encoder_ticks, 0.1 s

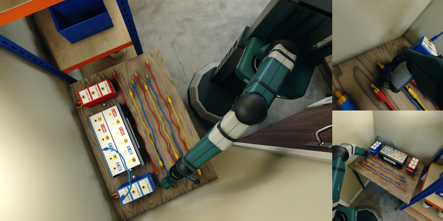R joints 16 56 82 7 13, 718 -161 -3, 1 14 -99, 90 -44 -5, 3, tips 17 34 106, 18 59 108, 7 44 74. Torso joints 657. Base. Camera 522 -269 1032, -11 -6 -99, -42 91 -1
2226,2691,2978,2126,2198,3,17,34,106,18,59,108,7,44,74,657,0,0,2048

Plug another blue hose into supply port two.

2226,2691,2978,2126,2198,0,21,59,89,24,36,91,7,44,71,657,0,0,2048
